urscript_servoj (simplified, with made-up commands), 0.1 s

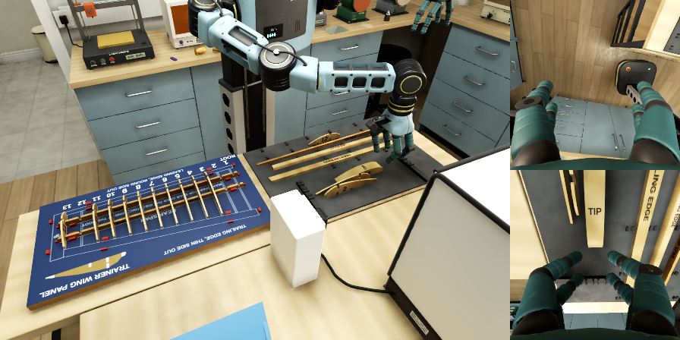R joints 73 -7 -71 44 -115 89 60, 556 46 924, 1 5 -100, -98 20 0, 34, tips 18 -25 131, 19 25 131, -19 25 131, -19 -25 131. L joints 57 115 -46 112 -73 97 -87, 303 507 1110, 0 0 -100, 0 -100 0, 112, tips 19 66 131, 19 -66 131, -19 -66 131, -19 66 131. Torso joints 731. Base. Camera 946 -637 1482, -64 40 -66, 55 83 -3
right: servoj([1.2718, -0.1193, -1.2425, 0.7750, -2.0076, 1.5536, 1.0410])
right: rq_move(178)
right: set_thumb([0.018, -0.025, 0.131])
right: set_index([0.019, 0.025, 0.131])
right: set_middle([-0.019, 0.025, 0.131])
right: set_ring([-0.019, -0.025, 0.131])
left: servoj([0.9907, 2.0103, -0.8112, 1.9527, -1.2671, 1.6848, -1.5196])
left: rq_move(0)
left: set_thumb([0.019, 0.066, 0.131])
left: set_index([0.019, -0.066, 0.131])
left: set_middle([-0.019, -0.066, 0.131])
left: set_ring([-0.019, 0.066, 0.131])
set_torso([0.731])
set_base([0.000, 0.000, 0.0000])

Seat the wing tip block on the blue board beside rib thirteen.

right: servoj([1.2689, -0.1159, -1.2434, 0.7819, -2.0082, 1.5537, 1.0446])
right: rq_move(179)
set_base([0.000, 0.000, -0.0001])
